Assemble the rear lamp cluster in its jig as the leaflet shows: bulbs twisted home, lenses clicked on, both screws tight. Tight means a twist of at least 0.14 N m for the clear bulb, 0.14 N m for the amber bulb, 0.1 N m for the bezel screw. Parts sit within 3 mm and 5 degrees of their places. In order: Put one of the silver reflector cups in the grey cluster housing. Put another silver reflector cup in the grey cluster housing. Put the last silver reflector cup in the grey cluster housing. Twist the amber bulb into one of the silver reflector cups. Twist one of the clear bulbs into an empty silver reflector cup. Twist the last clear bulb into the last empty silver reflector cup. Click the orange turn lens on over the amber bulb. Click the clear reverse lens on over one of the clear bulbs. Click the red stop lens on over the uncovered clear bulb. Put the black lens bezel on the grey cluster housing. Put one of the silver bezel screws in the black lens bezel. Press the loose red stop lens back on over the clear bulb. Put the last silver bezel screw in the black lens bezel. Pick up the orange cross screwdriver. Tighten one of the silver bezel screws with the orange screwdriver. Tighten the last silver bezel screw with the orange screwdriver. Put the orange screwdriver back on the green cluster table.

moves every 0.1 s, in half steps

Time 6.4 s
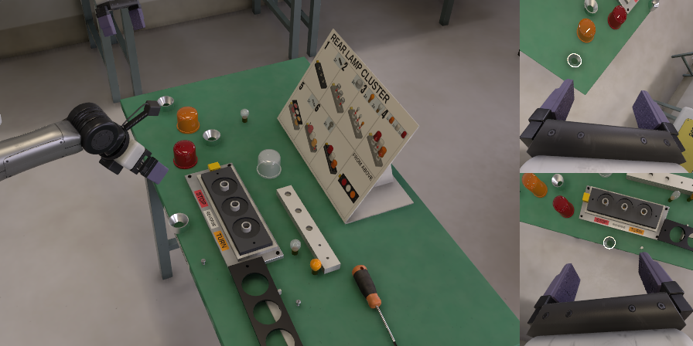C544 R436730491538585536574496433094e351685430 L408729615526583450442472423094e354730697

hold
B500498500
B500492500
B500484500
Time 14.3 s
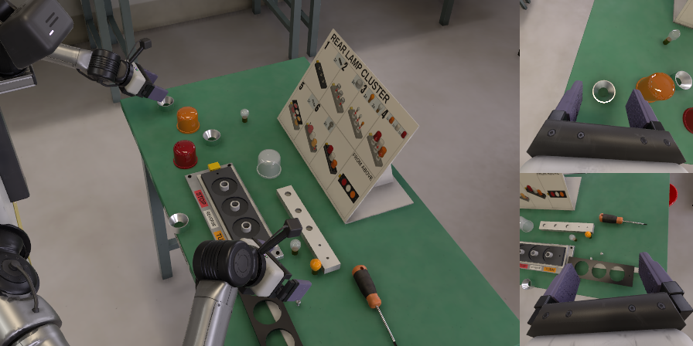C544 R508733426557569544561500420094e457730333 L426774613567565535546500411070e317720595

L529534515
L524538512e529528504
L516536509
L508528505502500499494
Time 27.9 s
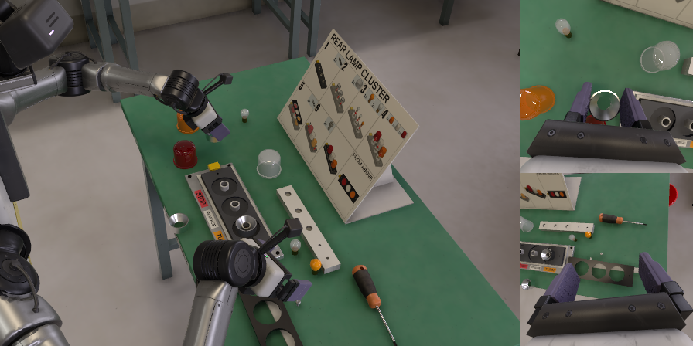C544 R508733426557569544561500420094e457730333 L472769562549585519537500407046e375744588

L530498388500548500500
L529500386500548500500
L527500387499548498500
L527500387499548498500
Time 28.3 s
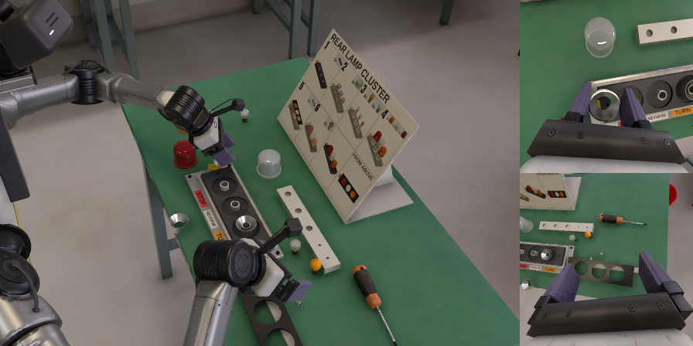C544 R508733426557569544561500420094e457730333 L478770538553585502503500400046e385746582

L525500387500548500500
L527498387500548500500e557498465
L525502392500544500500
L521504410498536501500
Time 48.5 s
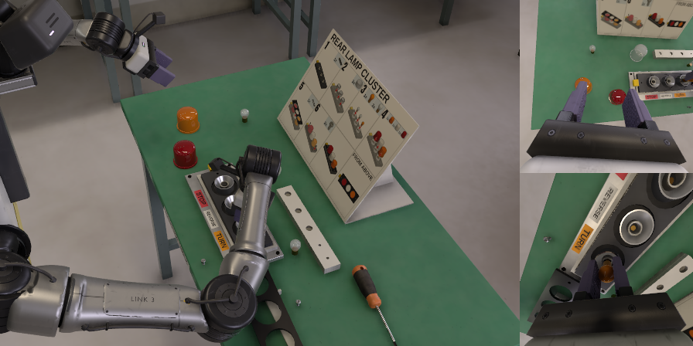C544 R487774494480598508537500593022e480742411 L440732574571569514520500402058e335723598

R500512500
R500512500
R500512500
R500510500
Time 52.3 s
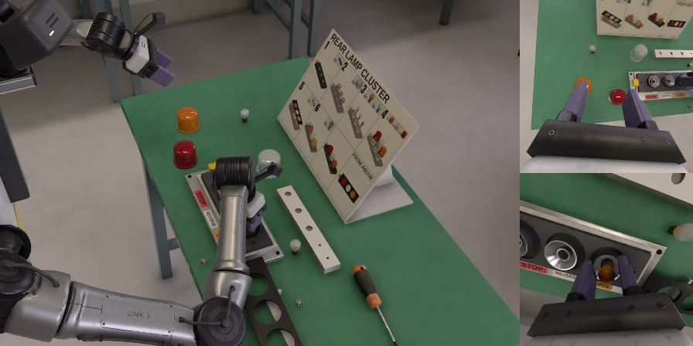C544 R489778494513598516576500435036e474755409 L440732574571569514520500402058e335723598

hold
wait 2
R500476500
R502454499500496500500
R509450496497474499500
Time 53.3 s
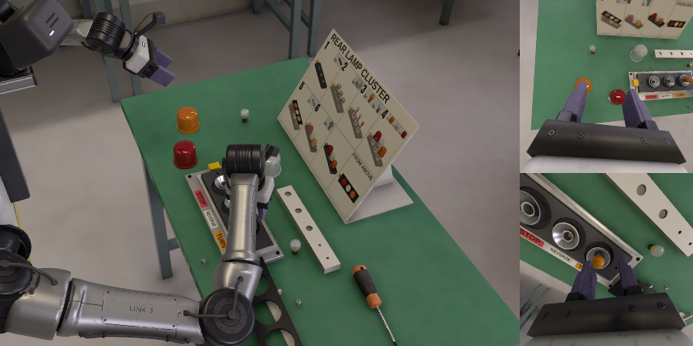C544 R494767493509598517596496472036e479746408 L440732574571569514520500402058e335723598

R522494490496434495505
R522496490494434496500
R522498490494436496500
R522498490494436496500
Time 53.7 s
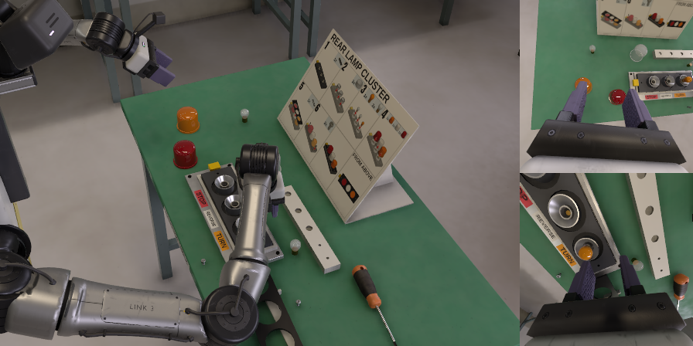C544 R498766490504599516598493520041e481741405 L440732574571569514520500402058e335723598

R521498488496434495500
R523498487496434495500
R524500489494434496503
R525500488494434496500
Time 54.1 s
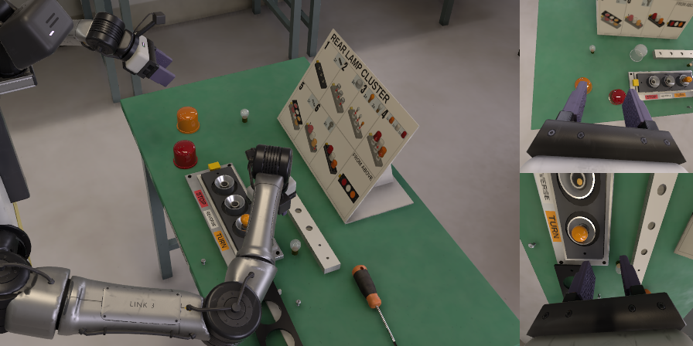C544 R503766488500599513577492563041e482737405 L440732574571569514520500402058e335723598

R524500489494434496505e501492504
R523500487494434496500e501492504
R521502488494434496500e503486503
R524502489496434495500
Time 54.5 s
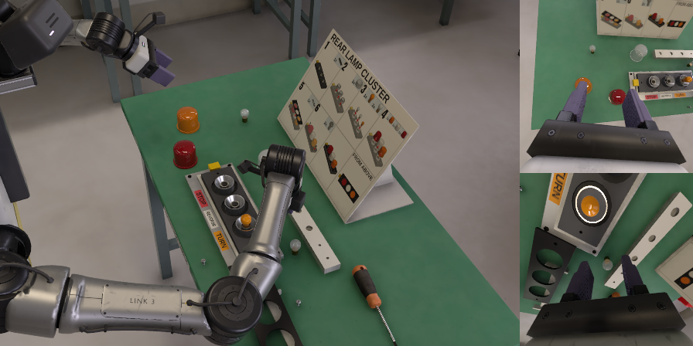C544 R508766485498600508538493592046e483734405 L440732574571569514520500402058e335723598

R524502489496434495500
R524502489494436496500
R524502489494436496503
R524504489494434496500
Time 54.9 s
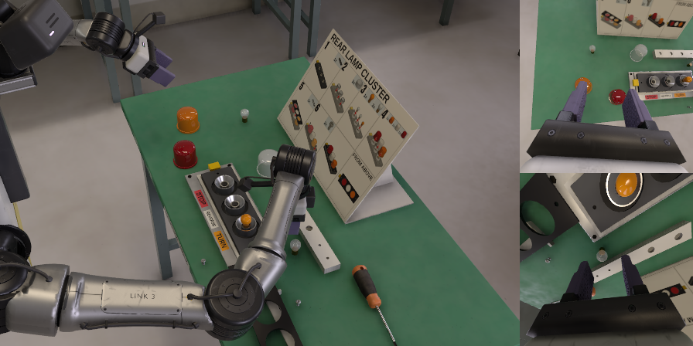C544 R513767483498600504492496600046e484730406 L440732574571569514520500402058e335723598

R522508490494436496504
R518514491497448497500
R512518493497464499500
R507520495497480499500
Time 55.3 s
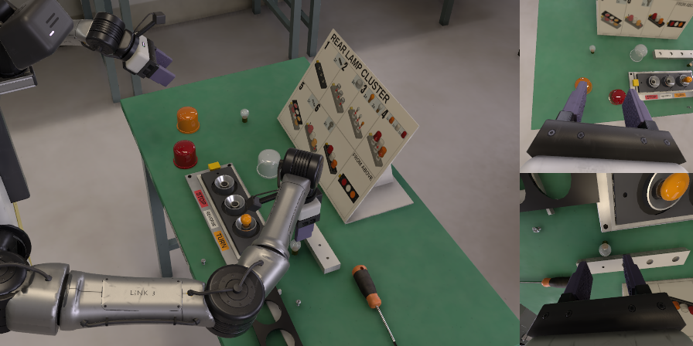C544 R517769481499600500455500589050e484729407 L440732574571569514520500402058e335723598

R502520499
R500514500
R500510500
R500506500
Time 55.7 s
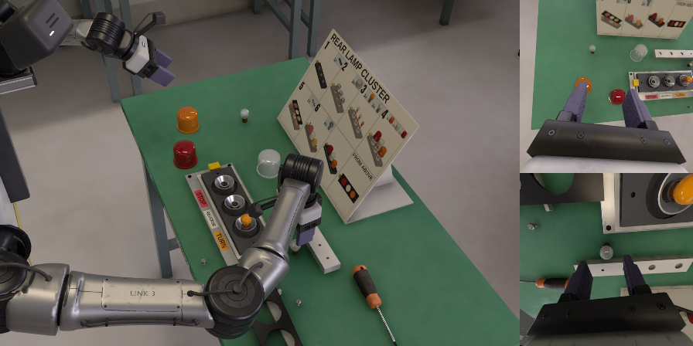C544 R517772481500600499452500588050e483730407 L440732574571569514520500402058e335723598

R500504500
R500502500
hold
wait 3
R500510500502500499496
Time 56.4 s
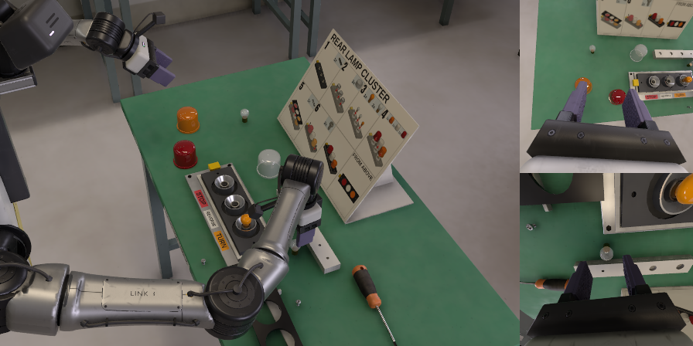C544 R517773481500600499452500588050e483731407 L440732574571569514520500402058e335723598

R498520501502500499490
R497530499
R498534501500502500488
R500536500
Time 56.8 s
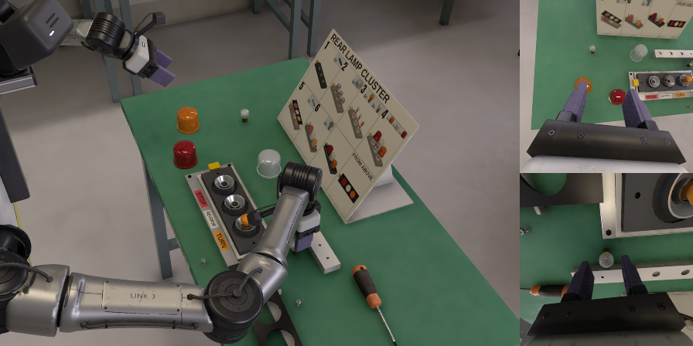C544 R517779481500600500453500588040e483734406 L440732574571569514520500402058e335723598

R500532500
R499524498
R500516500
R500510500
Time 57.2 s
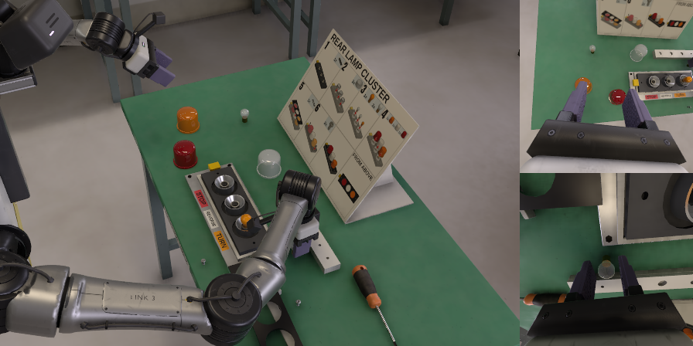C544 R517784481500600500453500588038e482736407 L440732574571569514520500402058e335723598

R500506500
R500504500
hold
hold
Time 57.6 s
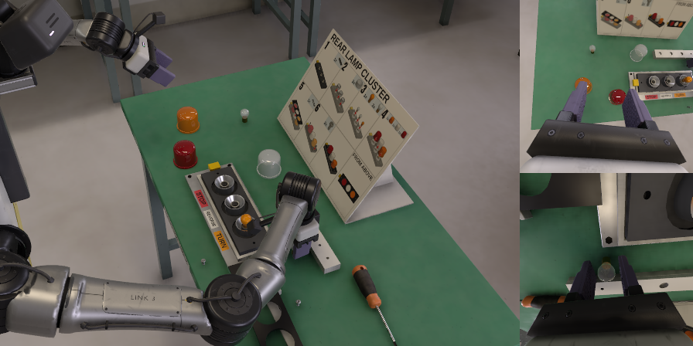C544 R517785481500600500453500588038e482736407 L440732574571569514520500402058e335723598

R500500500500500500477
hold
hold
hold
hold
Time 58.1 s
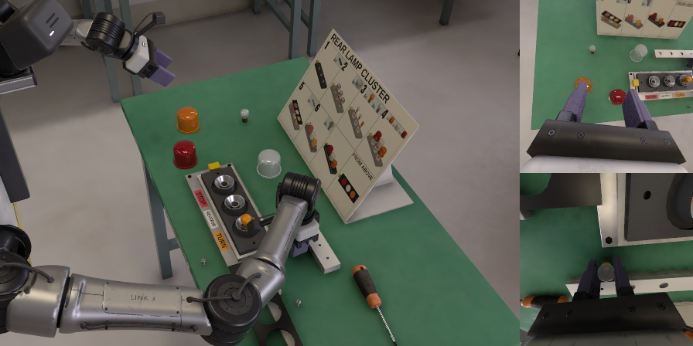C544 R517785481500600500453500588023e482736407 L440732574571569514520500402058e335723598

hold
hold
hold
R500476500500500500490
R497452503
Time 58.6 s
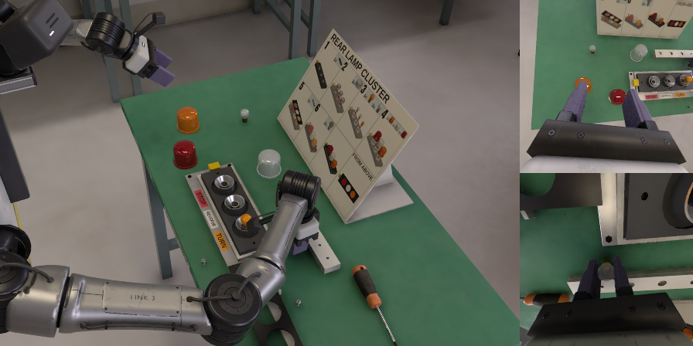C544 R517782481500600500453500588022e482736407 L440732574571569514520500402058e335723598

R483434522501498497500
R461436543500494500500
R439454564500492500500
R429480577498492501500e490502557
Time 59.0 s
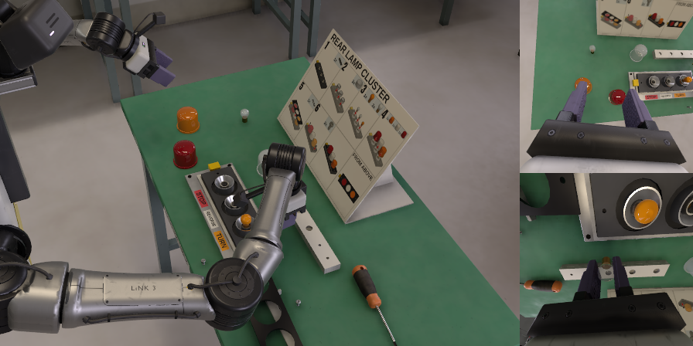C544 R507771491501600501449500586022e483730411 L440732574571569514520500402058e335723598

R425496583498492501500
R425500583500492500500
R425500583500490500500
R425500583500490500500
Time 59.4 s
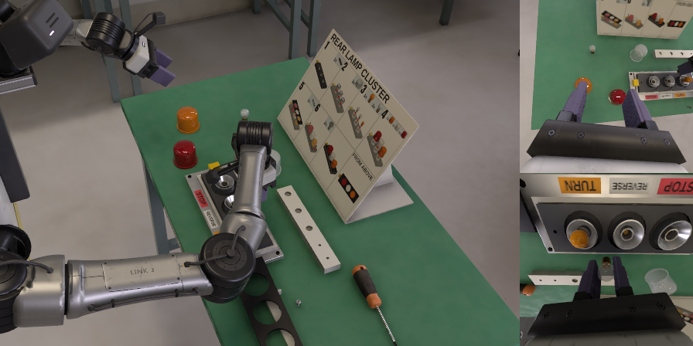C544 R491771508500600500444500583022e479731426 L440732574571569514520500402058e335723598

R425500583500492500500
R428500579502492499500
R438502567502492499500
R455504550500494500500
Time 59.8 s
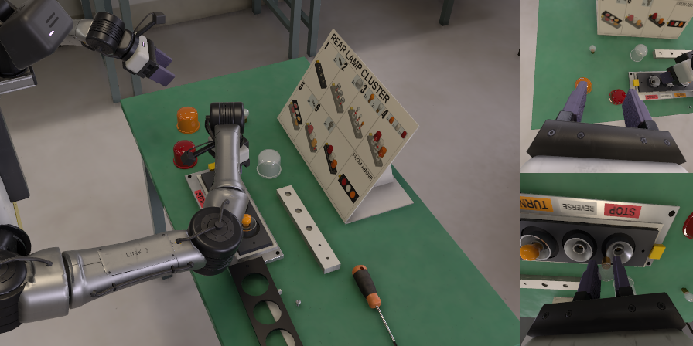C544 R477771523501600500439500579022e473731441 L440732574571569514520500402058e335723598

R473506530
R487508516500498500500
R496510506
R500510500
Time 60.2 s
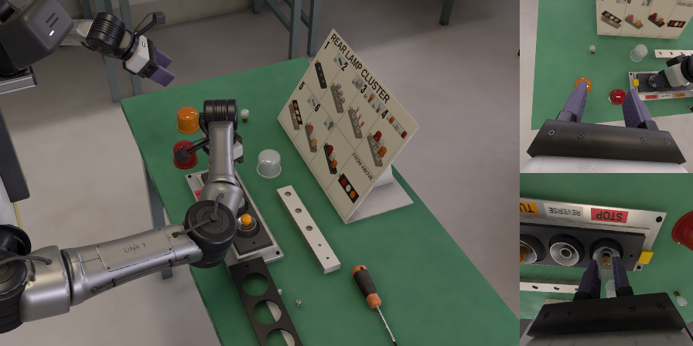C544 R474773527501600500438500579022e471731445 L440732574571569514520500402058e335723598

R500506500
R500504500
hold
hold
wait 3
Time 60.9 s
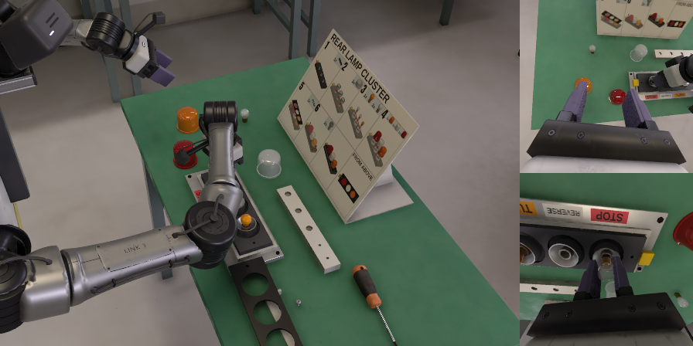C544 R474773527501600500438500579022e471732445 L440732574571569514520500402058e335723598

R502504499
R502508499501500502500
R502510499
R500510500
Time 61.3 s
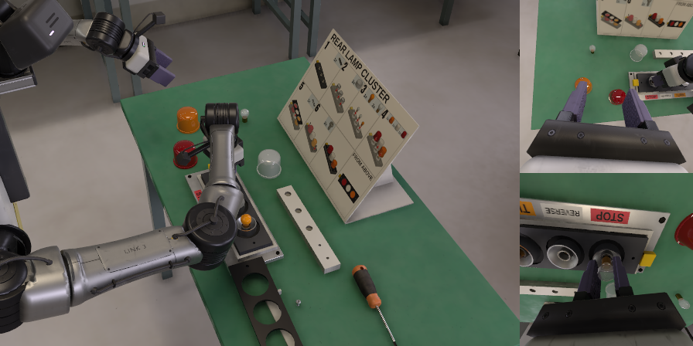C544 R475775526500600500438500579022e471733445 L440732574571569514520500402058e335723598

R500512500
R500512500
R500512500
R500512500
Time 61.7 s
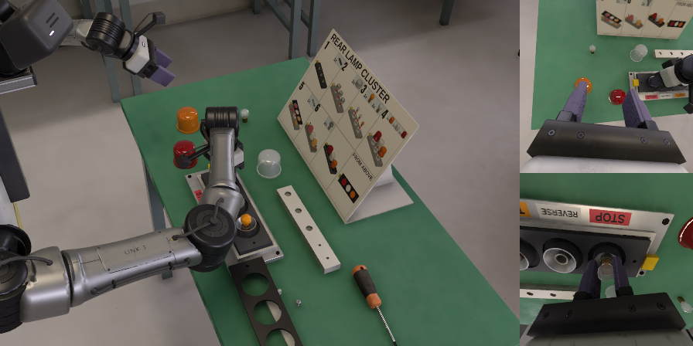C544 R475778526500600500438500579022e470734445 L440732574571569514520500402058e335723598

R500508500
hold
R500504500
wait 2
R500504500500528500500e496512501
R500504500500556500500
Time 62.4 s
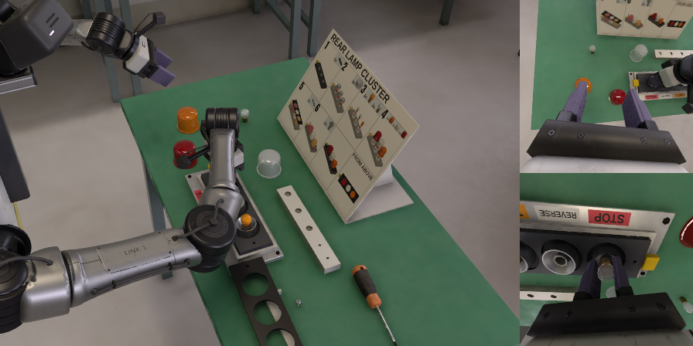C544 R475778526500600500444500583022e470735445 L440732574571569514520500402058e335723598

R500504500500578500500
R500504500500590500500
R500504500500596500500
R500504500500596500500e493520503
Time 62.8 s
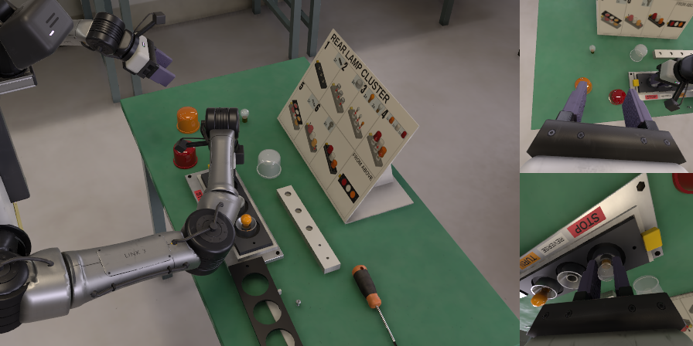C544 R475778526500600501502499600022e469737445 L440732574571569514520500402058e335723598

R500504500498596501500
R500504500498594501500
R500504500500582500500
R500504500500566500500
